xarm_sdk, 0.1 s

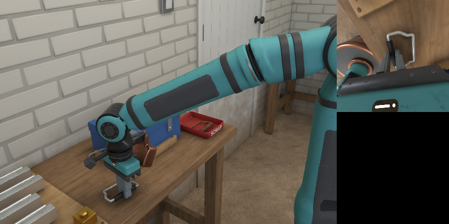R 513 235 27, 0 0 -100, 99 -10 0, 15. Camera -47 669 603, 60 -68 -43, -76 -64 -4
arm.set_servo_cartesian([513.3, 235.0, 26.6, 180.0, -0.1, 84.2])
arm.set_gripper_position(114)

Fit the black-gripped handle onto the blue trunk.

arm.set_servo_cartesian([515.7, 230.0, 81.0, 180.1, 0.0, 85.2])
arm.set_gripper_position(0)
